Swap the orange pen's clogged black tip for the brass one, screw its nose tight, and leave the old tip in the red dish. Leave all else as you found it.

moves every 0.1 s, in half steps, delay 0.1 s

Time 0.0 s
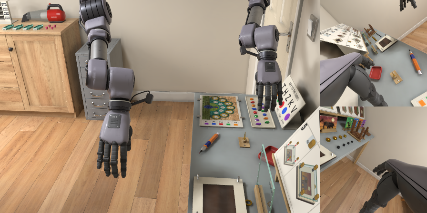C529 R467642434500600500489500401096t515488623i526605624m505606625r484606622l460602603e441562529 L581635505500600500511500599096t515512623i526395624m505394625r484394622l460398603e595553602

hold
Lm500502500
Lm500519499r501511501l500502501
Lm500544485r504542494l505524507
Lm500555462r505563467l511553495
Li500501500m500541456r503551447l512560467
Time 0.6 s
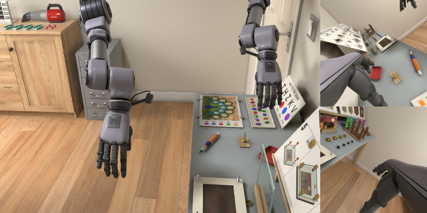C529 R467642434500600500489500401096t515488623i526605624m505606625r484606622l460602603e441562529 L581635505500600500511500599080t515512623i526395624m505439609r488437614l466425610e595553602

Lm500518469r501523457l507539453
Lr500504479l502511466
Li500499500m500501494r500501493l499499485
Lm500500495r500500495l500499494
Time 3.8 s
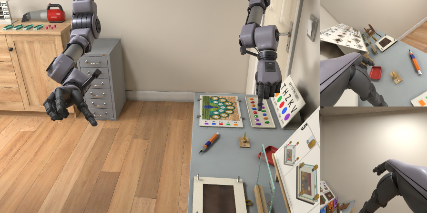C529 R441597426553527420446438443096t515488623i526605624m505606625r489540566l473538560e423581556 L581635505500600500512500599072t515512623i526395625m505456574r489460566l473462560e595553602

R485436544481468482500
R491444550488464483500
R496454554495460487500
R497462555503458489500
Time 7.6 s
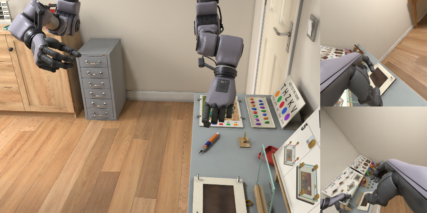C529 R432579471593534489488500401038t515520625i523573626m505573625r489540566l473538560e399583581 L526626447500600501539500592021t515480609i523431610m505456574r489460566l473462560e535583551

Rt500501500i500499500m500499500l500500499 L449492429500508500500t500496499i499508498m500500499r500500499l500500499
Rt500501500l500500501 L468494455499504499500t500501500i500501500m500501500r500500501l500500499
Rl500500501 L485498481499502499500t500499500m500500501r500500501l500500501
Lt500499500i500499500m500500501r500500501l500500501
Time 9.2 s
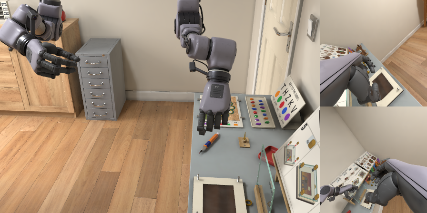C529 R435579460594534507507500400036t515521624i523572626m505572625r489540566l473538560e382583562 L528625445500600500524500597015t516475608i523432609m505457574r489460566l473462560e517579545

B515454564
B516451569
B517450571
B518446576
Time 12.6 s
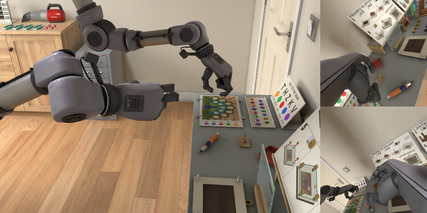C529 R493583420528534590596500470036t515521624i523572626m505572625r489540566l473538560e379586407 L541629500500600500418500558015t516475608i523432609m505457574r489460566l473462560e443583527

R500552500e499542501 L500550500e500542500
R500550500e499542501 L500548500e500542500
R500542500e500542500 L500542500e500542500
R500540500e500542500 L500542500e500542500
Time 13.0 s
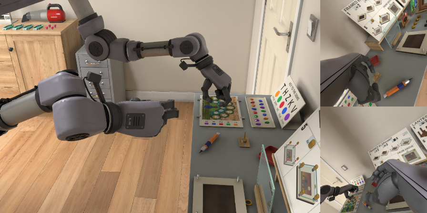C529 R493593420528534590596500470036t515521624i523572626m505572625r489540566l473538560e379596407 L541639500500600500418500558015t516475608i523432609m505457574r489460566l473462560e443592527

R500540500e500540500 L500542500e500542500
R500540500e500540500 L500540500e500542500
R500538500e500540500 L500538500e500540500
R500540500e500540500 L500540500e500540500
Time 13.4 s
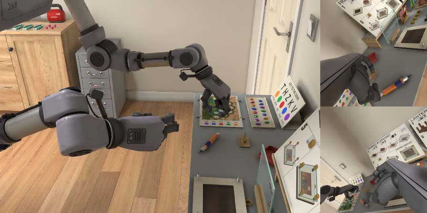C529 R493603420528534590596500470036t515521624i523572626m505572625r489540566l473538560e379605407 L541649500500600500418500558015t516475608i523432609m505457574r489460566l473462560e443601527

R500540500e500540500 L500540500e500540500
R500538500e500540500 L500538500e500542500
R500528500e503540497 L500526500e500540500
R500514500e501524496 L500514500e500526500
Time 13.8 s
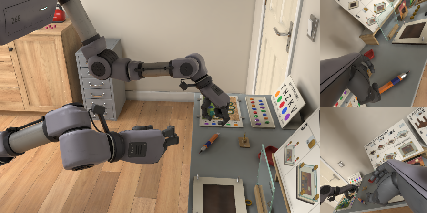C529 R493610420528534590596500470036t515521624i523572626m505572625r489540566l473538560e379614407 L541656500500600500418500558015t516475608i523432609m505457574r489460566l473462560e443610527

hold
hold
hold
hold
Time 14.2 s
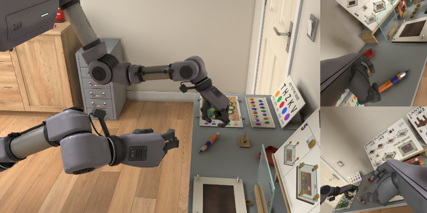C529 R493611420528534590596500470036t515521624i523572626m505572625r489540566l473538560e379615407 L541657500500600500418500558015t516475608i523432609m505457574r489460566l473462560e443611527

L497516500
L494532500
L493550499
L493558499500498500500
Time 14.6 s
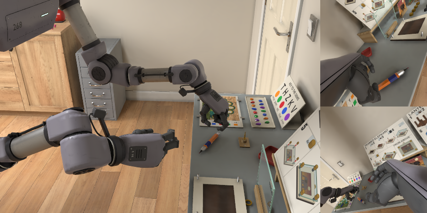C529 R493611420528534590596500470036t515521624i523572626m505572625r489540566l473538560e379615407 L540665500500600500418500557015t516475608i523432609m505457574r489460566l473462560e442611527

L496546499
L497528500
L500512500
L500504500
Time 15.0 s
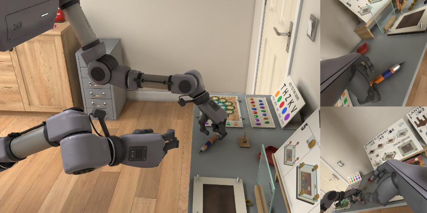C529 R493611420528534590596500470036t515521624i523572626m505572625r489540566l473538560e379615407 L540671500500600500418500557015t516475608i523432609m505457574r489460566l473462560e442612526

hold
hold
L500504500
L500508500
L500510500
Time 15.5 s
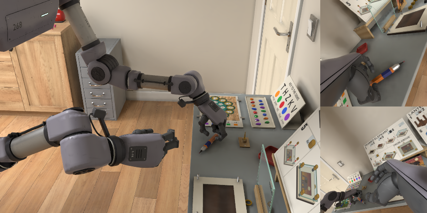C529 R493611420528534590596500470036t515521624i523572626m505572625r489540566l473538560e379615407 L540671500500600500418500557015t516475608i523432609m505457574r489460566l473462560e442611526

L500510500
L500512500
L500512500
L500510500
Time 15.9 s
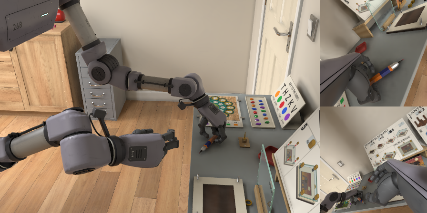C529 R493611420528534590596500470036t515521624i523572626m505572625r489540566l473538560e379615407 L540674500500600500418500557015t516475608i523432609m505457574r489460566l473462560e443611526

L500510500
L500510500
L500510500
L500500500
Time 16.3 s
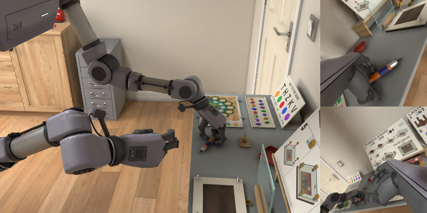C529 R493611420528534590596500470036t515521624i523572626m505572625r489540566l473538560e379615407 L540676500500600500418500557015t516475608i523433609m505457574r489460566l473462560e443611526

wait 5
Lt500499500
Lt500495500i500504500
L500502500
Li500505500
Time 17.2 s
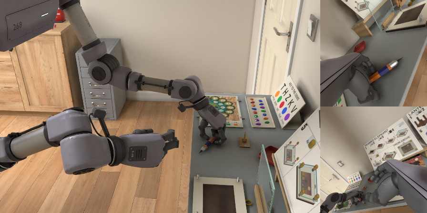C529 R493611420528534590596500470036t515521624i523572626m505572625r489540566l473538560e379615407 L540676500500600500418500557009t516471608i522436609m505457574r489460566l473462560e443611526

L500504500i500504500
Lt500499500i500504500
L499502501t500499500i500504500
Lt500497500i500504500
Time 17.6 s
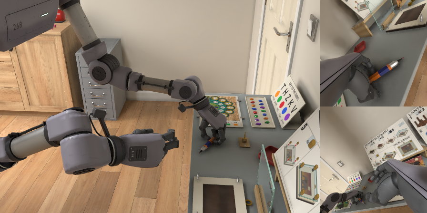C529 R493611420528534590596500470036t515521624i523572626m505572625r489540566l473538560e379615407 L540676500500600500418500557006t516469608i522440609m505457574r489460566l473462560e443611526

Lt500501500i500501500
Lt500497499i500503499m500500499r500500498l500500499
Lt501494498i500505497m500500497r500500497l500500497
Lt501493497i500506496
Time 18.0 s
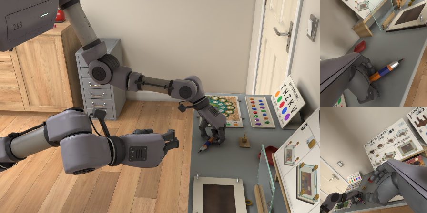C529 R493611420528534590596500470036t515521624i523572626m505572625r489540566l473538560e379615407 L540676500500600500418500557005t516469608i522441609m505457573r489460564l473462558e443611526

Lt501492497i500508497m500500497r500500497
L500502500m500500497r500500497l500500498
Lm500500497l500500498
Lt501492498m500500497r500500497l500500498
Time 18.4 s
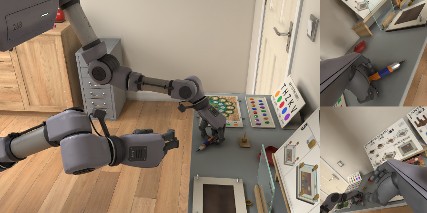C529 R493611420528534590596500470036t515521624i523572626m505572625r489540566l473538560e379615407 L540676500500600500418500557003t515468607i522442608m505457569r489460561l473462555e443611526

Lm500500497l500500498
hold
L500496500m500500497r500499498l500499498
L500488500
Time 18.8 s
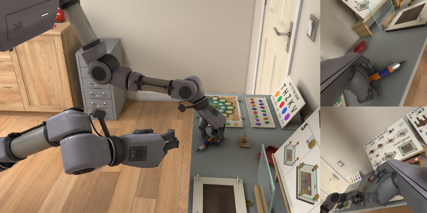C529 R493611420528534590596500470036t515521624i523572626m505572625r489540566l473538560e379615407 L540675500500600500418499557003t515468608i522443609m505457566r489460558l473462553e443611526

L501474496496500502500t502491496i499507497m500499498r500499498l500499498
L501460490492498503500
L505452480480492506500
L505454466469486512500m500499499r500498499l500499499
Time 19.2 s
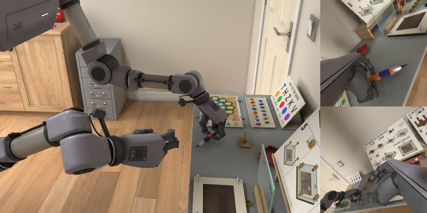C529 R493611420528534590596500470036t515521624i523572626m505572625r489540566l473538560e379615407 L540668497498600493416502555003t514468608i522443609m505456564r488459557l473461551e443611527

R513506498503500500500 L506452456459482517500
R530516495507500498500 L507450452457480519500
R556528496513500495500 L506446450455482521500
R582540495517500494500 L504444449452484521500
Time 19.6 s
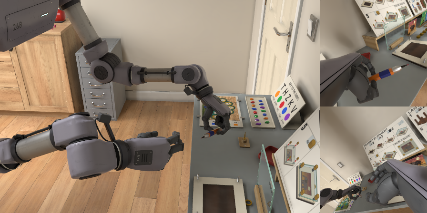C529 R500615419528529592596500471036t515521624i523572626m505572625r489540566l473538560e386615408 L541656486488591461409505541004t514468608i522443609m505455563r488457556l472460551e445610528

R598542502521502492500 L503452445452486521500
R602540509524502492500 L501460438451488520500
R599534520524504492500 L498470432452486518500
R594526529521506492500 L497478431452484518500
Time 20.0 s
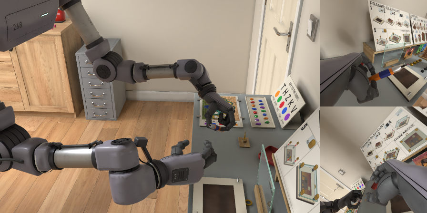C529 R521622421530510595595499470036t515521624i523572626m505572625r489540566l473538560e407611411 L541647471482570431405504530004t514467608i522443609m505455563r488457556l472460551e447610527

R579520536517504494500 L494480431451484520500
R557512538511504497500 L496478438452484518500
R536506540506502500500 L497478445454482519500
R524502542 L499480449452482524500
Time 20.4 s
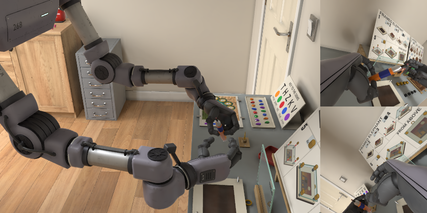C529 R535625430532500595595500468036t515521624i523572626m505572625r489540566l473538560e421606415 L540640456484538409401498517004t514467608i522443609m505455563r488457556l472460551e445610523

R515500539 L502478455455482524500t503490496l500499500
R514500538 L505478460458482524500
R511500529 L502484469467484521500
R507500518 L504490482478490515500
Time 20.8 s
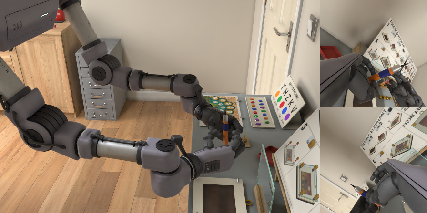C529 R538625438532500595595500468036t515521624i523572626m505572625r489540566l473538560e423605421 L541634447493504400402484506003t514467608i522443609m505455563r488457556l472460551e444609520

R504500510 L501496490487494507500
L500498497
hold
hold
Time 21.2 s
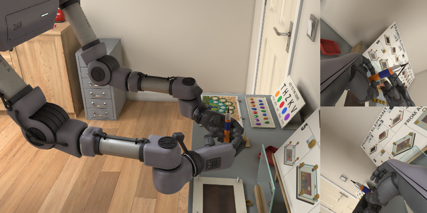C529 R538625439532500595595500468036t515521624i523572626m505572625r489540566l473538560e424605422 L541634446495500400402482505003t514467608i522443609m505455563r488457556l472460551e444609519

R502500507t500501500i500498500m500499500
R503502514501502499500t500504500i500497500m500498500l500500499
R505502524t501513497i499493498m500494498r500500498l500500498
R508502530500500497500t500502500i500498500m500498500r500499500l500500499
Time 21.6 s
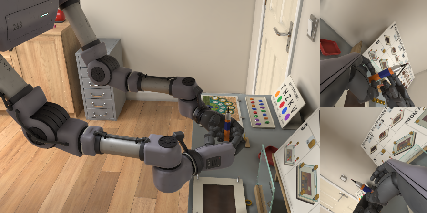C529 R539625442533499594594499467028t516526624i522568625m505570625r489540566l473538559e424605424 L541634446495500400402482505003t514467608i522443609m505455563r488457556l472460551e444609519

R511502529t500505499i500496499m500497499r500499500
R509500525t500510498i500494499m500495499r500501498l500500498
R505500518t500499500i500501500m500500501r500501500l500500501 Lt504490495
R502500510t499494501r500500501 L500500500
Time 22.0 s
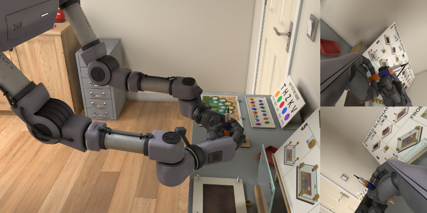C529 R541625447533499595595498467015t516534622i522563624m505565624r489540564l473538558e425604427 L541634446495500400402482505003t515467608i522443609m505455563r488457556l472460551e444609519

R501500501t499490502
Rt500495501m500501500r500500501
hold
Rt500502500m500498500
Rt500505500i500496500m500495500
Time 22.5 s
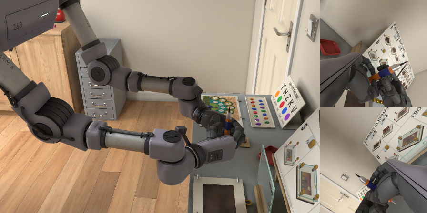C529 R541625448533499595595498467028t515525624i522568625m505568625r489540566l473538560e426604427 L542634446495500400402482505003t515467608i522443609m505455563r488457556l472460551e444609519

hold
Rt500504500m500495500
Rt500504500i500496500m500495500
Ri500496500m500495500
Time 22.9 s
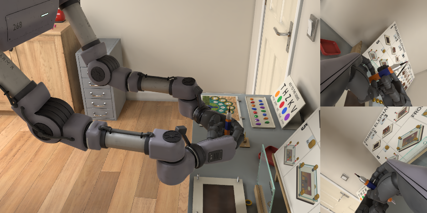C529 R541625448533499595595498467017t515531624i522564625m505562626r489540566l473538560e426604427 L542634446495500400402482505003t515467608i522443609m505455563r488457556l472460551e444609519

Rt500504500i500496500m500494500
Rt500504500i500496500m500500499
Rt500499500i500496500
Rt500501500i500500499m500497499
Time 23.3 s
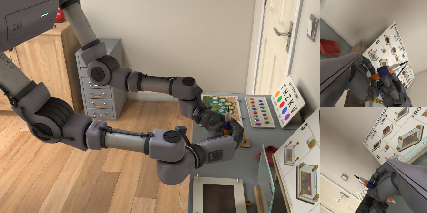C529 R541625448533499595595498467013t515533625i522560626m505561625r489540566l473538560e426604427 L541634446495500400402482505003t515467608i522443609m505455563r488457556l472460551e444609519

Rt501515495i500494498m500489497r500500498l500500499
Rt503530487i499487495m500484493r500500497l500500497 L500500500500500503500
Rt505538480i499482492m500480489
Rt505536482m500480489r500500497 L501500499500500500500
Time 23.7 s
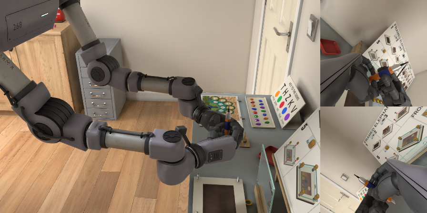C529 R541625448533499595595498467009t515535624i522559625m505559626r489540564l473538557e426604427 L541634446495500400402481505003t515467608i522443609m505455563r488457556l472460551e444610519

Ri498481492m500479489r500500497l500500498
Rl500500498
Rr500500497l500500498
Rl500500498 Lt503492496i500505498
Lt501497499i500502500
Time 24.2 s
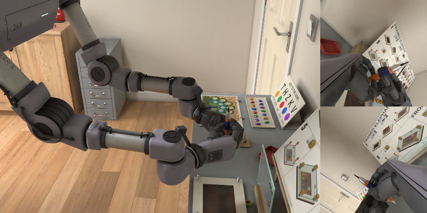C529 R541625448533499595594498467008t515535624i521559625m505559626r489540559l473538554e426604427 L542634446495500400402481505003t515467608i522443609m505455563r488457556l472460551e444609519

Ri499482492r500501498l500501498 Lt500501500i500499500
hold
Lt500501500
Rm500479488r500501498l500501499 Li500499500
Lt500503500i500497500
Lt501507501i501492500m500501503r500501503l500501502
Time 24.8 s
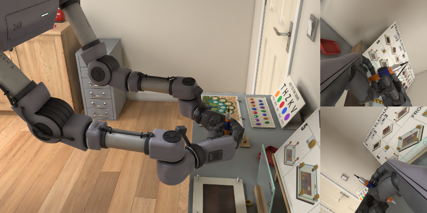C529 R541625448533499595595498467008t515535624i521559625m505559626r488542556l473539552e426604427 L542634446495500400402481505007t515470609i522441609m505455563r488457556l472460551e444609519

Rt506535482r500501500l500501499 Lm500500506r500502506l501502505
Lt501503500m500500506r500503507l501503505
L500500503t500499499i500499501m500500506r500502506l500502505
L500500511i500500501m500501505r500501504l500501504
